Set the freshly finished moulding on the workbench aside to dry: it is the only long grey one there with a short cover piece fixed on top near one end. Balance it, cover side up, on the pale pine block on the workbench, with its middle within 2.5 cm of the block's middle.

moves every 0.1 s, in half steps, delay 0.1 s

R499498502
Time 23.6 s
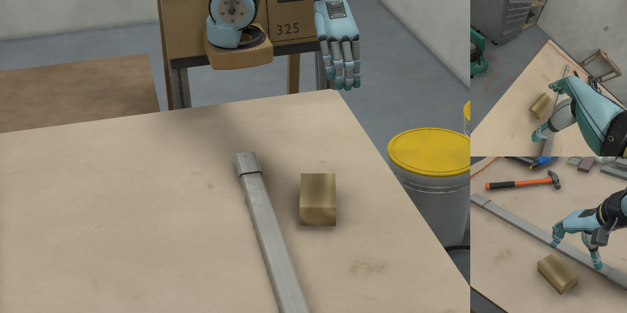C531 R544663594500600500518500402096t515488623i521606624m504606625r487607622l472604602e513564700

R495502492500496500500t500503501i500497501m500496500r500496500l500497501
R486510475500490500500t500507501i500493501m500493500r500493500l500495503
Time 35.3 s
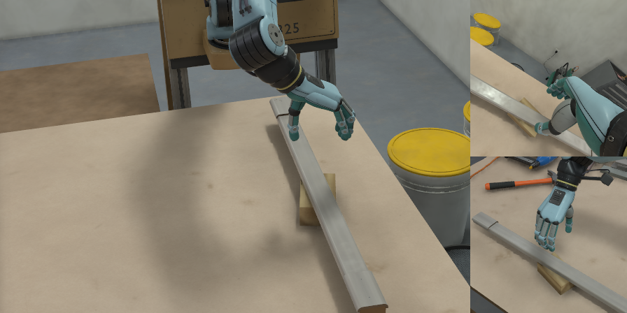C531 R529681566499600509598499517072t515503624i521590626m504590625r487591622l472591609e500590639

hold
hold
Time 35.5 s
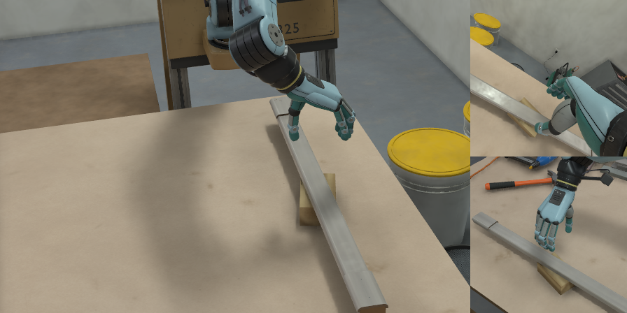C531 R529681566499600509598499517072t515503624i521590626m504590625r487591622l472591609e500590639

hold
hold
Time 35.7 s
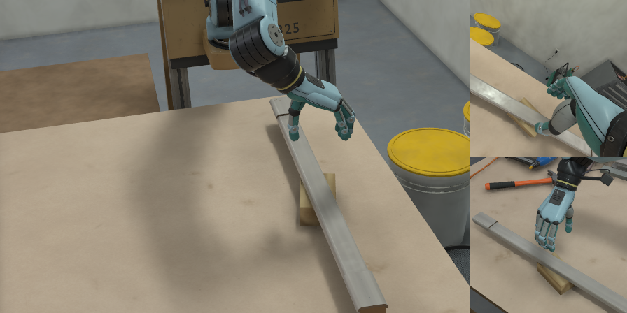C531 R529681566499600509598499517072t515503624i521590626m504590625r487591622l472591609e500590639

hold
hold
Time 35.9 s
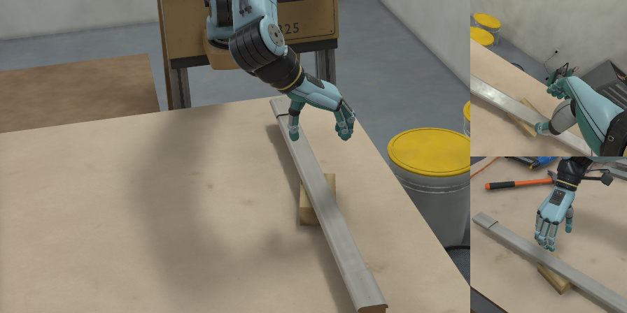C531 R529681566499600509598499517072t515503624i521590626m504590625r487591622l472591609e500590639

done
